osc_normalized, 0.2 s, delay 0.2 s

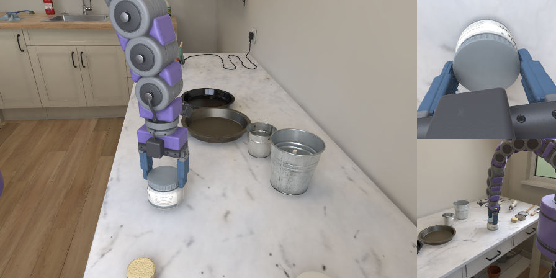R 507 84 68, 0 0 -100, -93 37 0, 77. Base. Camera 561 -482 487, 7 87 -49, 100 -6 3

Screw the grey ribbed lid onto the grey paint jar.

[0.001, 0.005, 0.006, 0.000, -0.001, 0.006, -0.96, 0.000, 0.000, 0.000]
